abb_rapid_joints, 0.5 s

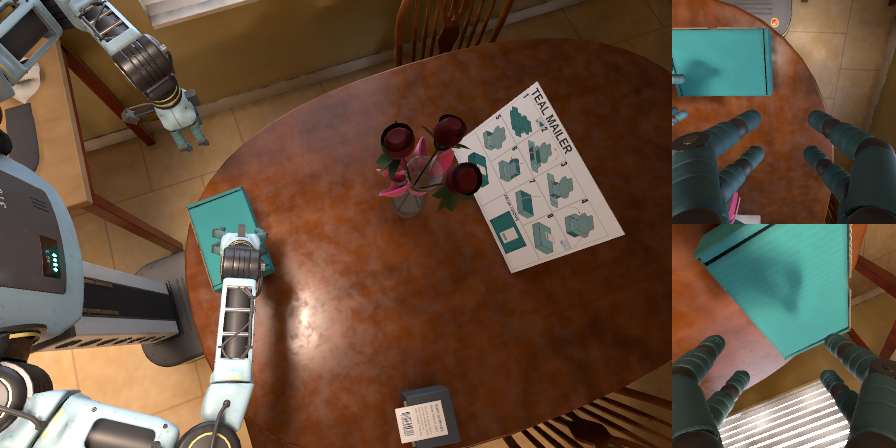R joints 70 45 -98 113 84 -49 -92, 378 -33 932, -5 50 -86, -90 35 26, 85, tips 18 -58 131, 19 43 132, -19 42 131, -19 -41 131. L joints 72 56 -67 127 87 -102 -21, 377 179 1085, 0 0 -100, 0 100 0, 39, tips 19 28 131, 19 -27 131, -19 -27 131, -19 27 132. Torso joints 797. Base. Camera 505 -310 1825, 11 24 -96, 93 -37 1
T_ROB_R: MoveAbsJ [70.5,45.3,-98.4,112.7,84.4,-48.5,-92.2], vmax, fine, tool0;
T_ROB_R: g_MoveTo 84.6;
T_ROB_R: Set_thumb [18.3,-58.2,131.2];
T_ROB_R: Set_index [18.6,42.6,131.6];
T_ROB_R: Set_middle [-18.6,42.1,131.3];
T_ROB_R: Set_ring [-18.6,-40.5,131.2];
T_ROB_L: MoveAbsJ [72.4,55.7,-67.1,127.4,86.7,-102.1,-20.9], vmax, fine, tool0;
T_ROB_L: g_MoveTo 38.5;
T_ROB_L: Set_thumb [18.7,27.7,131.2];
T_ROB_L: Set_index [18.6,-27.1,131.1];
T_ROB_L: Set_middle [-18.6,-26.5,131.1];
T_ROB_L: Set_ring [-18.6,26.6,131.5];
Set_torso [797.1];
Set_base [0.0,0.0,0.0];

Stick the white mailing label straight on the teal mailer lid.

T_ROB_R: MoveAbsJ [83.8,55.2,-94.9,127.1,82.8,-69.9,-46.9], vmax, fine, tool0;
T_ROB_R: g_MoveTo 71.7;
T_ROB_R: Set_thumb [18.3,-58.7,131.2];
T_ROB_R: Set_index [18.6,28.8,131.6];
T_ROB_R: Set_middle [-18.6,27.1,131.3];
T_ROB_R: Set_ring [-18.6,-26.6,131.3];
T_ROB_L: MoveAbsJ [72.3,55.6,-67.3,127.3,86.5,-102.0,-21.0], vmax, fine, tool0;
T_ROB_L: g_MoveTo 36.6;
T_ROB_L: Set_thumb [18.7,27.2,131.2];
T_ROB_L: Set_index [18.6,-26.8,131.1];
T_ROB_L: Set_middle [-18.6,-26.5,131.3];
Set_torso [798.1];
Set_base [-0.1,0.0,0.0];
